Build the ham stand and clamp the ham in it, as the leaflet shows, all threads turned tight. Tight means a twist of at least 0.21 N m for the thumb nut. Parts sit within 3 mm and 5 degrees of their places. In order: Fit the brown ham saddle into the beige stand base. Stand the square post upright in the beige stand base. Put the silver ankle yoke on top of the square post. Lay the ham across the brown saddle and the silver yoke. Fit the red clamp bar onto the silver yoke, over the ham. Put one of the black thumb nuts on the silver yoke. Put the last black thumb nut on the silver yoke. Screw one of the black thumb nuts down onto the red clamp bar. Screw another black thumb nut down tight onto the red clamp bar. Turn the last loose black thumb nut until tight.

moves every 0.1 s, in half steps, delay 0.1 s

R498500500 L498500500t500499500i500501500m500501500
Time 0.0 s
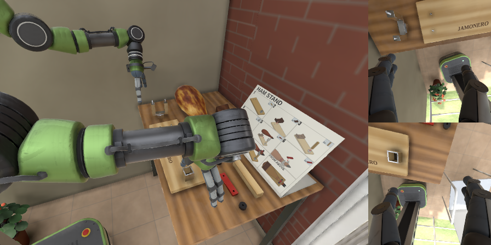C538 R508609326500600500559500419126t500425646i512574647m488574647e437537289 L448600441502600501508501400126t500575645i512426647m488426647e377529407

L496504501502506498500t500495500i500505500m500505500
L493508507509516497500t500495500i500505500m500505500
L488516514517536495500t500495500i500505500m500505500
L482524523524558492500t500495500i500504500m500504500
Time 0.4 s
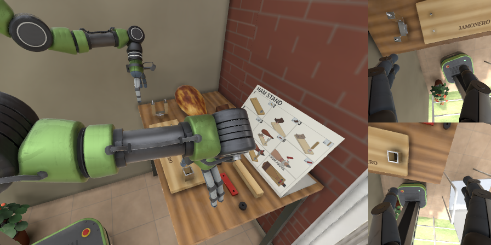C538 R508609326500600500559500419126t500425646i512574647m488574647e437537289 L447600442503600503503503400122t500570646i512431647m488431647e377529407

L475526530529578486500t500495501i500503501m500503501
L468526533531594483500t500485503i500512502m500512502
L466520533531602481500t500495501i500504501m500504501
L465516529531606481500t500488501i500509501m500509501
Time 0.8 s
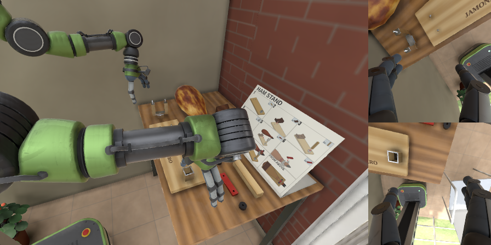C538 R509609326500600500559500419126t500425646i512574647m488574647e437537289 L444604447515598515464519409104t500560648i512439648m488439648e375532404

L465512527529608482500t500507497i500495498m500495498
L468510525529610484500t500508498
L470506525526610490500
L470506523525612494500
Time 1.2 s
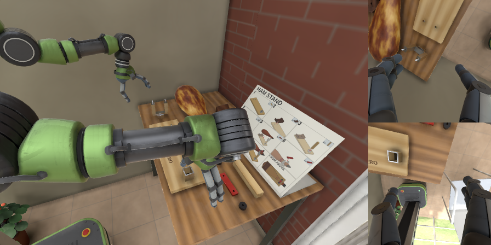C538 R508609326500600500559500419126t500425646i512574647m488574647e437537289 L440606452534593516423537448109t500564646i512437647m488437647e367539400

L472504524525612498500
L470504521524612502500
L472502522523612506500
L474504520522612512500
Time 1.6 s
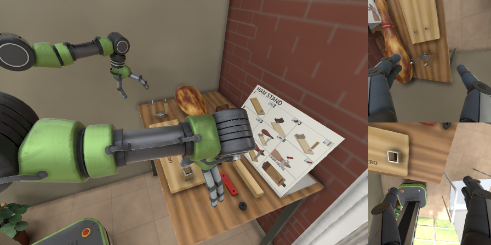C538 R508609326500600500559500419126t500425646i512574647m488574647e437537289 L436606456542591504409542506113t500565646i512436646m488436646e362542398

L474502520522612516500
L476502520519610517500
L476504520519610521500
L476504520519610523500
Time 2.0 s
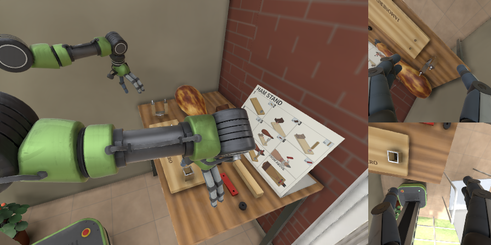C538 R508609326500600500559500419126t500425646i512574647m488574647e437537289 L432607459534594491428532562113t500566646i512436646m488436646e360543397

L474504522520610524500
L474506522520610524500
L472508522521610522500
L470512521523610520500
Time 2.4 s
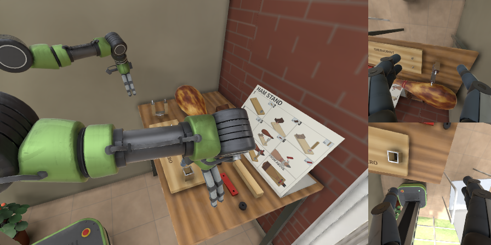C538 R508609326500600500559500419126t500425646i512574647m488574647e437537289 L428607463514598486474517595113t500566646i512435646m488436646e360543397

L468516521524606516500
L470520521523602510500
L473520518520588503500
L479520515514568500500
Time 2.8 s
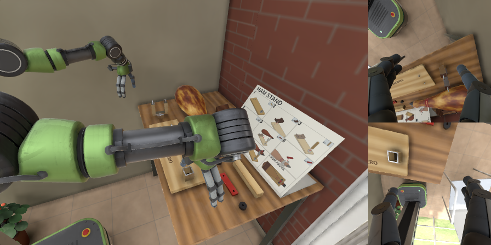C538 R508609326500600500559500419126t500425646i512574647m488574647e437537289 L424610466500600494530506595113t500566646i512435646m488435646e356545395

L484514510511544498500
hold
L496504501502510498500
hold
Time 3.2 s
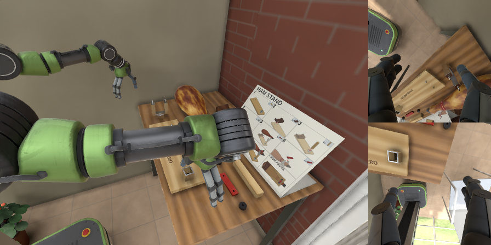C538 R508609326500600500559500419126t500425646i512574647m488574647e437537289 L421612468500600500552500585113t500566646i512435646m488435646e351547393

L498502500
hold
hold
B502501499
B506504495
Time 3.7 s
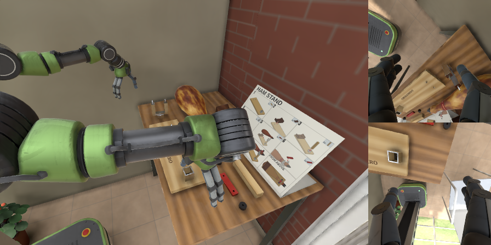C538 R508609326500600500559500419126t500425646i512574647m488574647e437537289 L421612468500600500553500585113t500566646i512435646m488435646e351547393

B513508489
B520511483
B527515478
B533518473
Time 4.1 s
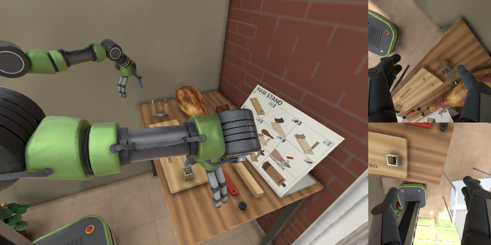C538 R512609326500600500556500417126t500425646i512574647m488574647e439537291 L430612471500600500556500583113t500566646i512435646m488435646e356547397

B538521469
B543523465
B547525461
B550527458
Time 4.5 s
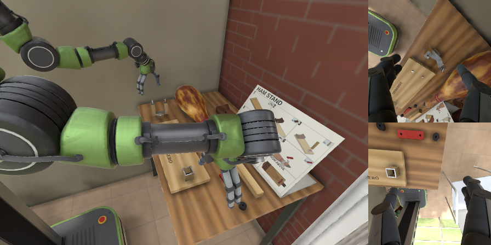C538 R522609326500600500548500412126t500425646i512574647m488574647e446537298 L455612478500600500564500577113t500566646i512435646m488435646e372547411

B553529456
B555530455
B556530454
B557530454
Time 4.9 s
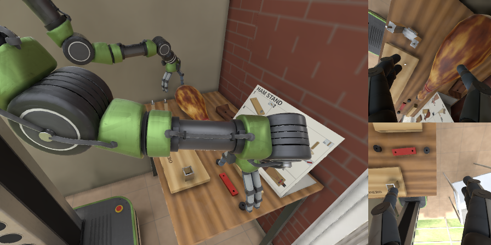C538 R536609324500600500536500407126t500425646i512574647m488574647e456537306 L489612484500600500573500568113t500566646i512435646m488435646e398547428

B556529454
R498502498 B555529455
B552528457
B549527459
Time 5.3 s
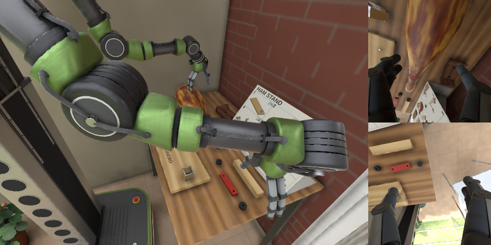C538 R550609321500600500523500403126t500425646i512574647m488574647e468537313 L525612485500600500582500558113t500566646i512435646m488435646e427547441

B545524462
B540522466
B535519471
B530517476
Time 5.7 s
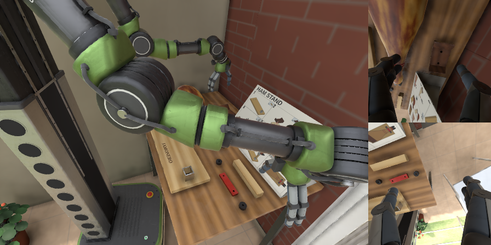C538 R560609316500600500512500401126t500425646i512574647m488574647e479537318 L553612482500600500587501549113t500566646i512435646m488435646e452547450

B524513480
B517510485
B510506491
hold
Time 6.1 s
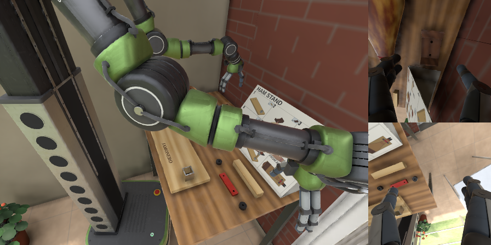C538 R566609313500600500507500400126t500425646i512574647m488574647e485537320 L567612480499600500590501544113t500566646i512435646m488435646e466547453

hold
hold
hold
hold
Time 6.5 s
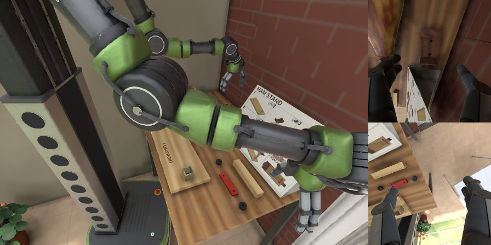C538 R565609313500600500507500400126t500425646i512574647m488574647e485537320 L567612480500600500590500544113t500566646i512435646m488435646e467547453

hold
hold
hold
hold
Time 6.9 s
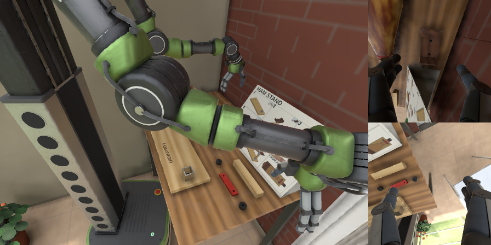C538 R566609313500600500507500400126t500425646i512574647m488574647e485537320 L567612480500600500590500544113t500566646i512435646m488435646e467547453

hold
hold
hold
R498510500e500510500 L498512500e500510500
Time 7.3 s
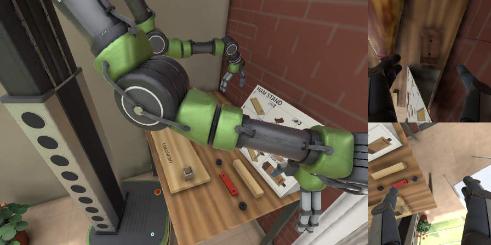C538 R565609313500600500507500400126t500425646i512574647m488574647e485537320 L567612480500600500590500544113t500566646i512435646m488435646e467547453

R498526500e500526500 L498526500e500526500
R498548500e502542500 L498548500e502542500
R498564500e504550499 L498562500e502552500
R500568500e504554499 L498568500e502556500
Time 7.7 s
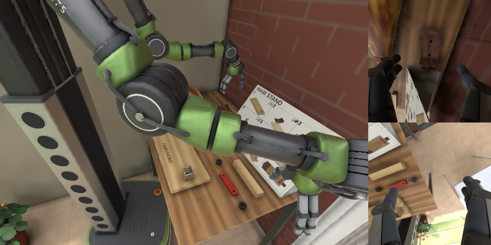C538 R565613313500600500507500400126t500425646i512574647m488574647e485540320 L567617480500600500590500544113t500566646i512435646m488435646e467550453

R498564500e502556500 L498564500e502556500
R498560500e500556500 L498560500e502556500
R498556500e500556500 L498556502e500556500
R498548500e498558500 L498550502e500556500
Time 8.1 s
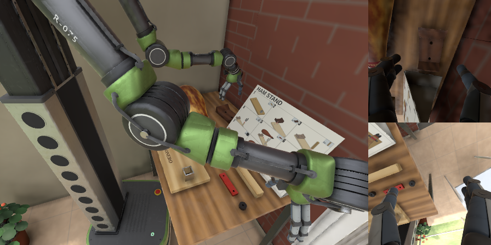C538 R565624313500600500507500400126t500425646i512574647m488574647e486549320 L567627480500600500590500544113t500566646i512435646m488435646e468559453

R498534500e498548502 L498534500e500548500
L498518500
hold
R498502502
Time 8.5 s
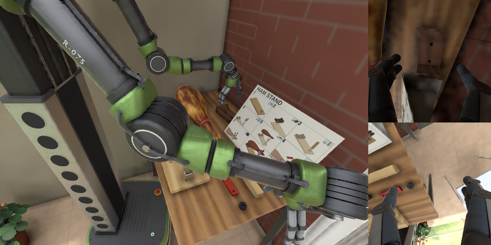C538 R566629313500600500507500400126t500425646i512574647m488574647e485557320 L567632480500600500590500544113t500566646i512435646m488435646e467567453

hold
hold
hold
L500512498
L503526496
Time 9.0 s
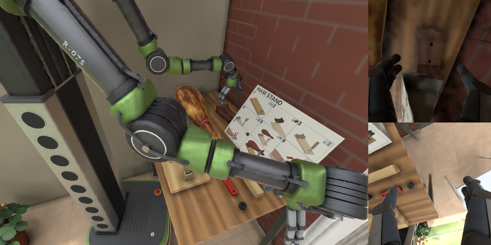C538 R565629313500600500507500400126t500425646i512574647m488574647e485557320 L567632480500600500590500544113t500566646i512435646m488435646e467567453

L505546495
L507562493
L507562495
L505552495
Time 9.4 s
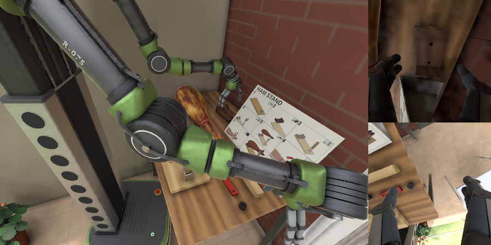C538 R565629313500600500507500400126t500425646i512574647m488574647e485557320 L568637479500600500590500544113t500566646i512435646m488435646e469567453

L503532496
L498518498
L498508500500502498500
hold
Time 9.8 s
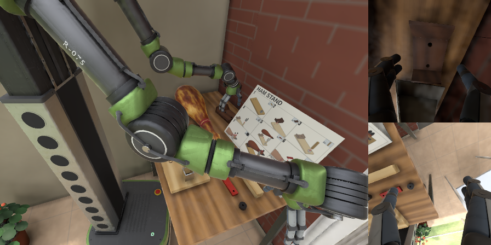C538 R565629313500600500507500400126t500425646i512574647m488574647e485557320 L569644478500600500590500544113t500566646i512435646m488435646e471566454

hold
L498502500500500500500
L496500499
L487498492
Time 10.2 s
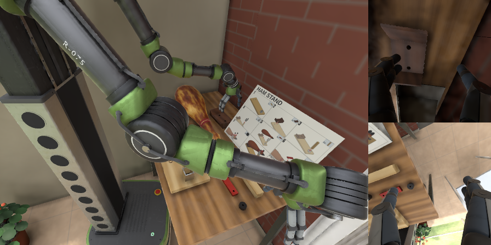C538 R565629313500600500507500400126t500425646i512574647m488574647e485557320 L569644478500600500590500543113t500566646i512435646m488435646e471566454

L477496482500502500500
L457496467500506500500
L444498456500508500500
L444504456500508500500
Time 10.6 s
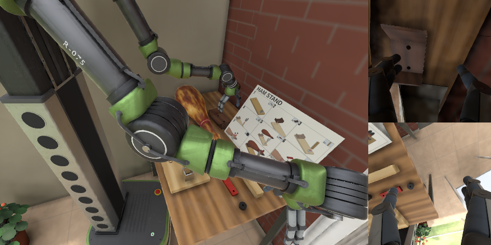C538 R565629313500600500507500400126t500425646i512574647m488574647e485557320 L566644476500600500591500542113t500566646i512435646m488435646e468567452

L453506464500506500500
L471506477
hold
hold
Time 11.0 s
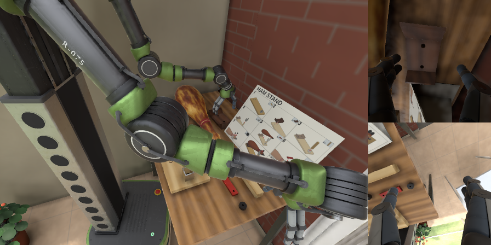C538 R565629313500600500507500400126t500425646i512574647m488574647e485557320 L558644470500600500592500539113t500566646i512435646m488435646e459570450

L496502499
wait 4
L498502500
hold
hold
L494514497
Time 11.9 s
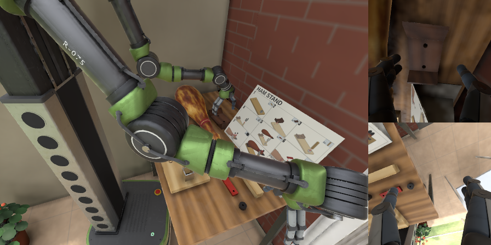C538 R565629313500600500507500400126t500425646i512574647m488574647e485557320 L558644470500600500592500539113t500566646i512435646m488435646e458571450

L491528494500502500500
L485548492
L484562489t500496500i500505500m500505500
L485568492t500489500i500513500m500513500
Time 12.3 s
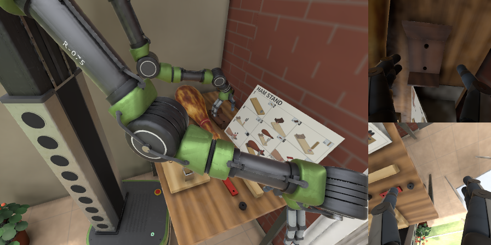C538 R565629313500600500507500400126t500425646i512574647m488574647e485557320 L557648469500600500592500538113t500566646i512435646m488435646e458571449

L489564492t500489500
L492550497t500489500i500512500m500512500
L496536497t500496500i500505500m500505500
Lt500500499i500500501m500500501
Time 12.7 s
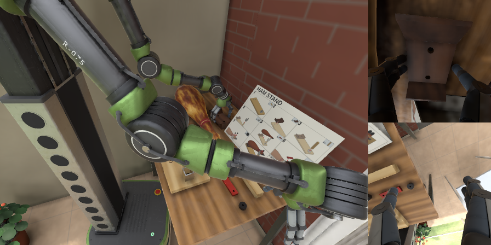C538 R565629313500600500507500400126t500425646i512574647m488574647e485557320 L555658468500600500593500538089t500554646i512448646m488448646e459570449

Lt500488500i500510501m500510501
Lt500474499i500521500m500521500
Lt500465495i500530497m500530497
Lt500468496i500529498m500528498
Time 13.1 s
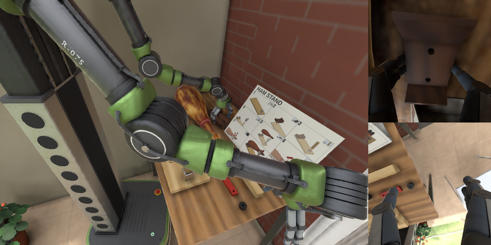C538 R565629313500600500507500400126t500425646i512574647m488574647e485557320 L555659468499600500593501538084t500550645i512449647m488449647e460570450

Lt500470496
Lt500474497i500525498m500525498
L494508499t500476498i500522499m500522499
L496500501t500478498i500521499m500521499
L497486504t500480499i500519499m500519499
L504454515506500499500t500480499
L512416526512498498500t500481499
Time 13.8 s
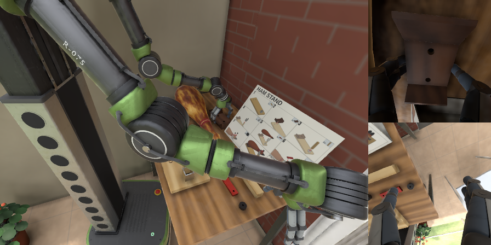C538 R566629313500600500507500400126t500425646i512574647m488574647e485557320 L555658468499600500593501538084t500550645i512449646m488449646e460570450

L513382534519496497500i500518499m500518499
L504362537521490497500t500482500
L480356525517482497500i500517500m500517500
L450360508511474498500i500516500m500516500
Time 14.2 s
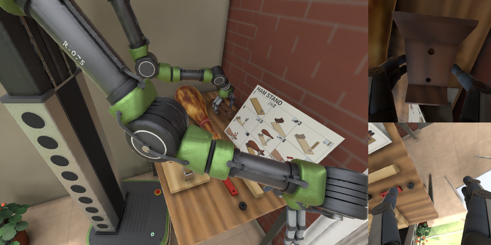C538 R565629313500600500507500400126t500425646i512574647m488574647e485557320 L557640473501600509591496540084t500551645i512450646m488450646e456571449

L414382482500464498500
L387404461492456497500t500479499i500517499m500517499
L363436445487446496500
L352462437485438495500t500478498i500518499m500518499
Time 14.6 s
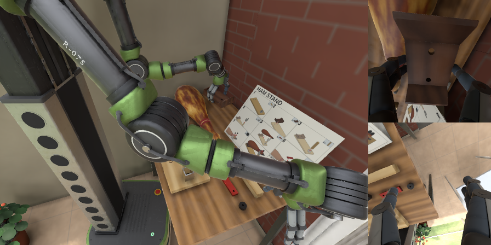C538 R565629313500600500507500400126t500425646i512574647m488574647e485557320 L544622471501599510582493557084t500552645i512450646m488450646e445573447

L345488432485430493500
L343506432487424494500
L341524432491420494500t500480500i500517500m500517500
L343536434494418497500t500481500i500516500m500516500
